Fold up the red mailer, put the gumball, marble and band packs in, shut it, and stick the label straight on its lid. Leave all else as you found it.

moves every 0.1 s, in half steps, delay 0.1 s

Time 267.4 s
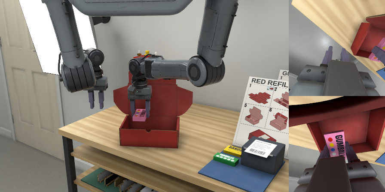C517 R492617556500600500599500486051e546551483 L447607557500600500599500490030e448552478

hold
hold
hold
R500528500
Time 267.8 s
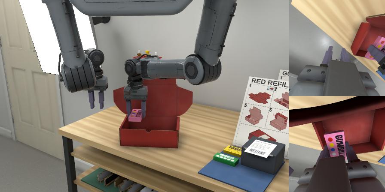C517 R489618556500600500599500486051e544550486 L447607557500600500599500490030e448551478

R500558500
R502574499
R500576500
R500572500
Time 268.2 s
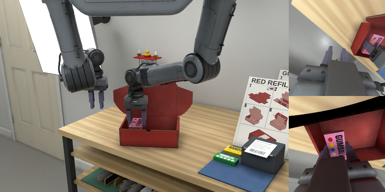C517 R489628556500600500599500486051e544549488 L447607557500600500599500490030e448552478

R500558500
R500540500
R500526500500500500512
R500514500
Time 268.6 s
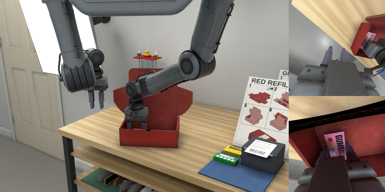C517 R489641556500600500599500486051e541548493 L447607557500600500599500490030e448552478

hold
hold
hold
hold
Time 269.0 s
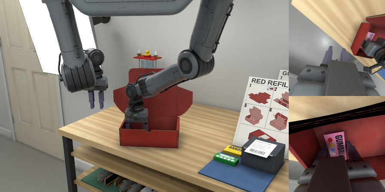C517 R489643556500600500599500486063e540547494 L447607557500600500599500490030e448551478

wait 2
R500458500
R500412500
R505390496500498500500
R517388488500494500495
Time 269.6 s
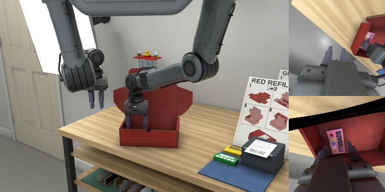C517 R489634556500600500599500486063e543549490 L447607557500600500599500490030e448551478

R550416465498482501500
R583456445497468499500
R604486430499460498500
R608500429499458498500
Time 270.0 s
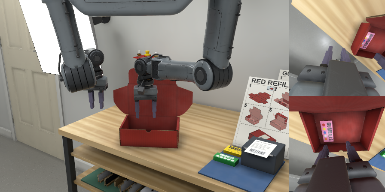C517 R499616550499600500600501499058e550552476 L447607557500600500599500490030e448551478

R608506429499458498500
R608506429500458500500
R608504429500458500500
R608506429499458498500
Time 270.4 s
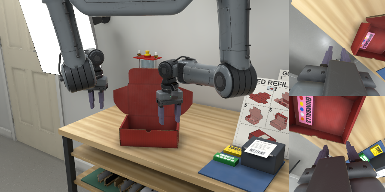C517 R523616534500600501595500531058e561552454 L447607557500600500599500490030e448551478

R606506429499458498500e514476424
R606506431498460501500e508476431
R606506431500460500500e512472438
R604510430499460498500
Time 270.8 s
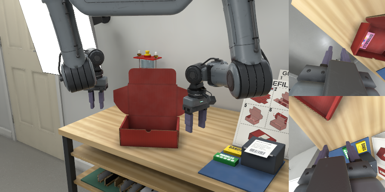C517 R546617518500600500581500559058e564546436 L447607557500600500599500490030e448551478

R597530436499468498500
R582550447500480500500e606454471
R561558462500490500500
R536552474 L498500501
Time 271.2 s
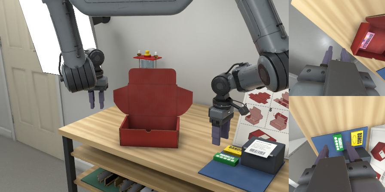C517 R569625503500600500564500577058e580538426 L448607557500600500599500490030e448552478

R517532488
hold
hold
hold
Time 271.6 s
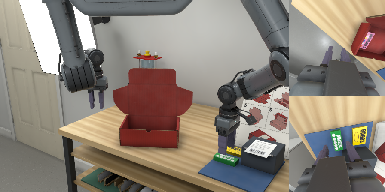C517 R572631501500600500563500577058e587535426 L447607557500600500599500490030e448552478

hold
R503528501
R504556501
R505554503
R501540502
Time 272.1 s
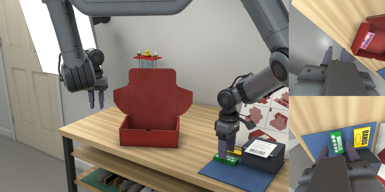C517 R572637501500600500563500577058e589536428 L447607557500600500599500490030e448552478

R498522501
hold
hold
R500500500500500500475
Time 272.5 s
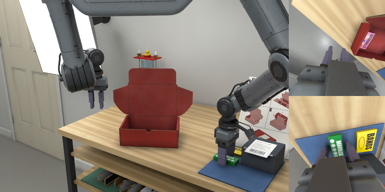C517 R572642501500600500563500577058e589537431 L447607557500600500599500490030e448552478

hold
hold
hold
hold
hold
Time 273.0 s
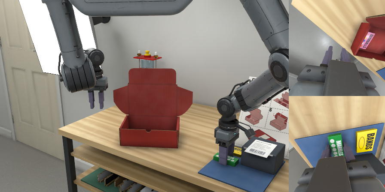C517 R572643501500600500563500577041e589537431 L447607557500600500599500490030e448552478

hold
hold
R500466500
R497430503500502500500
R486410517498510501500
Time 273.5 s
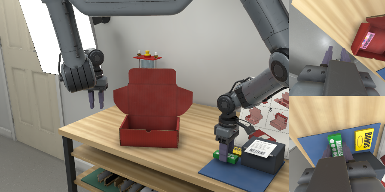C517 R572640501500600500563500577035e589536429 L447607557500600500599500490030e448552478

R471408534498522501500
R450432560500538500500
R433462580499552498500
R424478591499558498500
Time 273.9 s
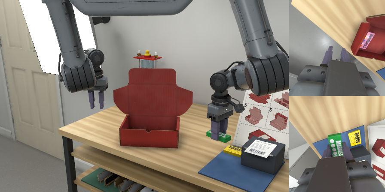C517 R564621511500600500579500562035e573542429 L447607557500600500599500490030e448552478

R422482593500560500500
R424484591500560500500
R421486590500558500500
R418488586500554500500
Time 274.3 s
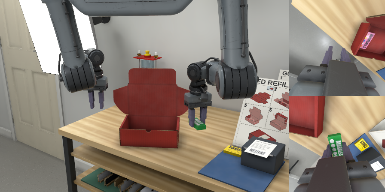C517 R550618528500600500596500526035e558550444 L447607557500600500599500490030e448552478

R414490581500548500500
R404494568500536500500
R395500552503524501500
R392506538503512501500
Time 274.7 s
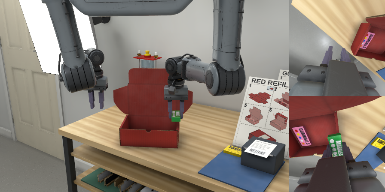C517 R527616548500600499599500489035e556553462 L447607557500600500599500490030e448552478

R400510527
R416508520
R437506513
R466502506
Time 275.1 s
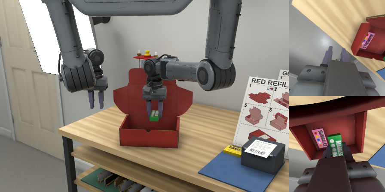C517 R507618553500600500599500485035e553552475 L447607557500600500599500490030e448552478

R488500502
hold
hold
R500528500
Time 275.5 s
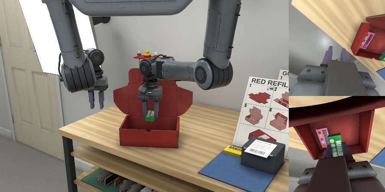C517 R504618554500600500599500485035e551552478 L447607557500600500599500490030e448552478

R500558500
R502574499
R500578500
R500570500
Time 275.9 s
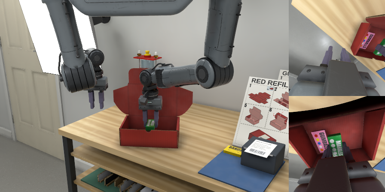C517 R505631554500600500599500486035e552552481 L447607557500600500599500490030e448552478

R500556500
R500540500
R500526500500500500512
R500514500
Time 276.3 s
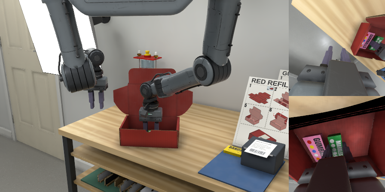C517 R505642554500600500599500485035e552551486 L447607557500600500599500490030e448552478

hold
R500500500
hold
hold
R500456500
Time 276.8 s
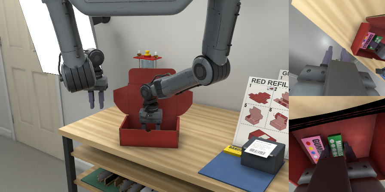C517 R504643554500600500599500486047e551551487 L447607557500600500599500490030e448552478

R500410500
R508386498500498500500
R520386492500492500525
R559418473500476500500
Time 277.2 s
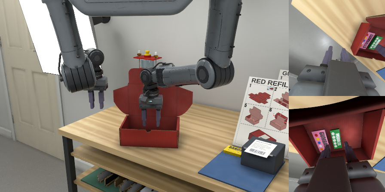C517 R505627554500600500599500486047e553552480 L447607557500600500599500490030e448552478

R598458457497462499500
R619488446497454499500
R622502447499450498500
R622506447499450498500
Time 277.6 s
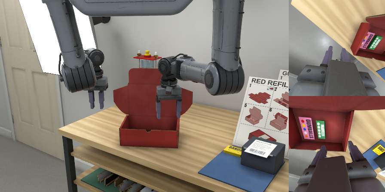C517 R526616544499600500599501516072e556553464 L447607557500600500599500490030e448552478

R622506447499450498500
R619506446500450500500e493492452
R619506446500452500500
R620506448499452498500
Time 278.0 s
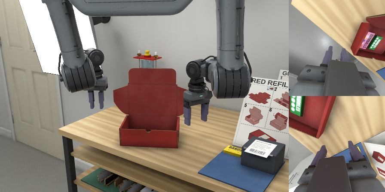C517 R553617532500600501586500552072e556551450 L447607557500600500599500490030e448551478

R617512446499454498500
R609530453499462498500
R594550460498474501500
R570558470498486501500
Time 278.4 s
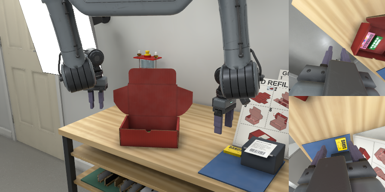C517 R574620522500600501567500574072e561549444 L447607557500600500599500490030e448552478

R542554481
R518532490
R506510498
hold
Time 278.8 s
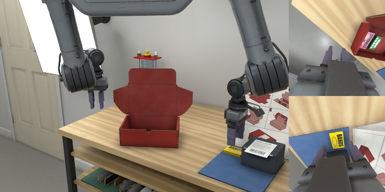C517 R585631517500600500562501578072e577546441 L447607557500600500599500490030e448552478

hold
R500528500
R501554502500502500500
R504554501
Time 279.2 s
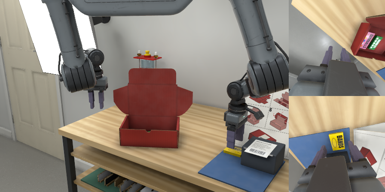C517 R585635518500600499563501578072e579545441 L447607557500600500599500490030e448552478

R503540501
R500522500
hold
R500500500
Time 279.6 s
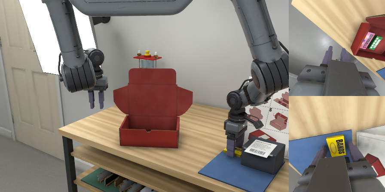C517 R585643518500600500563501577072e582545443 L447607557500600500599500490030e448552478

R500500500502500499475
hold
R500500500500500500500
hold
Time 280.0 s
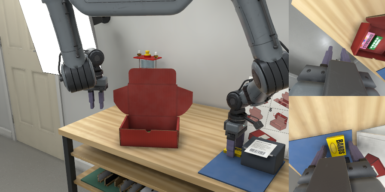C517 R585643518500600500563500577072e583544442 L447607557500600500599500490030e448552478

hold
hold
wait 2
R498464501
R494426502500502500500
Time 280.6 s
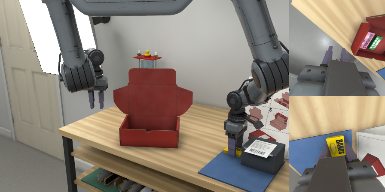C517 R586643518500600500563500577049e582545443 L447607557500600500599500490030e448552478

R479408515500516500500e422520499
R461408529498532501500
R437432545498550501500
R422460558499564498500
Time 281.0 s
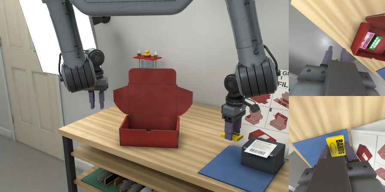C517 R581624521499600500572500569049e566549443 L448607557500600500599500490030e448551478

R415476562499570498500
R413482563500570500500
R407484563500568500500
R402486562500564500500
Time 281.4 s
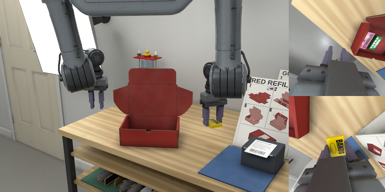C517 R563618534500600500597500526049e555551450 L447607557500600500599500490030e448551478

R395492554501550502500
R388498545501532502500
R385506536500516500500
R391508528500506500500
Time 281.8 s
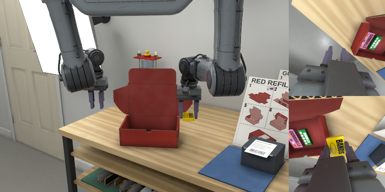C517 R543616545500600500600500490049e556552460 L447607557500600500599500490030e448551478

R412508519
R433506515
R464504507
R488502502
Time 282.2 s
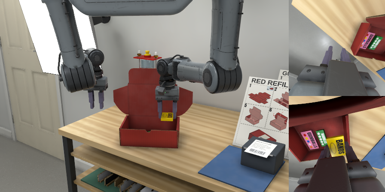C517 R521618551501600500599499485049e555553470 L447607557500600500599500490030e448551478

R500500500
hold
hold
hold
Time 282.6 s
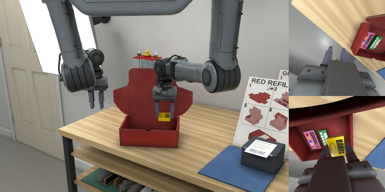C517 R519618552500600500599500485049e555553471 L447607557500600500599500490030e448551478

R500528500
R498558501
R500576500
R500578500
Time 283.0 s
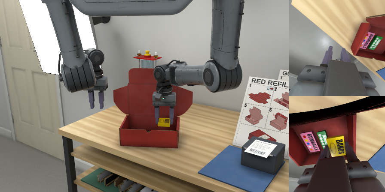C517 R519626552500600500599500485049e556553472 L447607557500600500599500490030e448551478

R500570500e513496529
R500558500
R503542501
R502526499500500500512
